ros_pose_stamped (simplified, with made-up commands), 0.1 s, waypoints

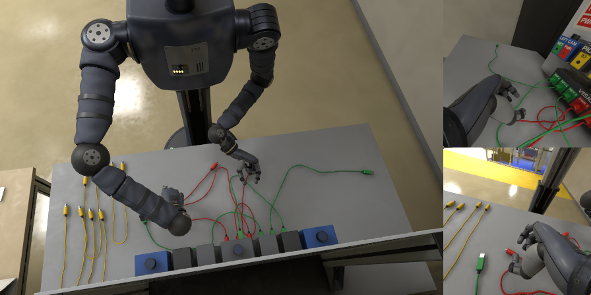R 445 -166 72, -4 -41 -91, -99 15 -3, 13, tips 17 27 106, 17 67 108, 6 43 74, -10 40 66, -22 40 59. L 403 175 57, 83 0 -56, -1 -100 -1, 16, tips 15 -25 124, 15 -69 126, 6 -44 74, -10 -40 66, -22 -39 60. Base. Camera 709 10 1108, -40 7 -91, 15 99 1
right_pose: {position: {x: 0.4446, y: -0.1664, z: 0.0721}, orientation: {x: 0.636, y: -0.742, z: 0.147, w: 0.151}}
right_gripper: {position: 0.0128}
right_thumb: {thumb_x: 0.0170, thumb_y: 0.0270, thumb_z: 0.1060}
right_index: {index_x: 0.0174, index_y: 0.0665, index_z: 0.1081}
right_middle: {middle_x: 0.0061, middle_y: 0.0432, middle_z: 0.0743}
right_ring: {ring_x: -0.0099, ring_y: 0.0402, ring_z: 0.0664}
right_little: {little_x: -0.0216, little_y: 0.0395, little_z: 0.0593}
left_pose: {position: {x: 0.4028, y: 0.1750, z: 0.0573}, orientation: {x: -0.883, y: 0.007, z: -0.470, w: 0.002}}
left_gripper: {position: 0.0162}
left_thumb: {thumb_x: 0.0150, thumb_y: -0.0250, thumb_z: 0.1243}
left_index: {index_x: 0.0150, index_y: -0.0690, index_z: 0.1256}
left_middle: {middle_x: 0.0061, middle_y: -0.0435, middle_z: 0.0743}
left_ring: {ring_x: -0.0100, ring_y: -0.0402, ring_z: 0.0659}
left_little: {little_x: -0.0215, little_y: -0.0392, little_z: 0.0600}
base: {forward: 0.0000, left: 0.0000, turn_left: 0.000}

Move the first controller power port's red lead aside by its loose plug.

right_pose: {position: {x: 0.4427, y: -0.1546, z: 0.0399}, orientation: {x: 0.673, y: -0.707, z: 0.151, w: 0.155}}
right_gripper: {position: 0.0127}
right_thumb: {thumb_x: 0.0170, thumb_y: 0.0277, thumb_z: 0.1070}
right_index: {index_x: 0.0174, index_y: 0.0664, index_z: 0.1081}
right_middle: {middle_x: 0.0060, middle_y: 0.0433, middle_z: 0.0746}
right_ring: {ring_x: -0.0099, ring_y: 0.0403, ring_z: 0.0665}
right_little: {little_x: -0.0214, little_y: 0.0395, little_z: 0.0590}
left_pose: {position: {x: 0.4036, y: 0.1753, z: 0.0575}, orientation: {x: -0.884, y: 0.007, z: -0.468, w: -0.001}}
left_gripper: {position: 0.0175}
left_thumb: {thumb_x: 0.0151, thumb_y: -0.0250, thumb_z: 0.1242}
left_index: {index_x: 0.0149, index_y: -0.0686, index_z: 0.1256}
left_middle: {middle_x: 0.0058, middle_y: -0.0437, middle_z: 0.0737}
left_ring: {ring_x: -0.0101, ring_y: -0.0401, ring_z: 0.0656}
left_little: {little_x: -0.0213, little_y: -0.0392, little_z: 0.0600}
base: {forward: 0.0004, left: 0.0000, turn_left: -0.001}
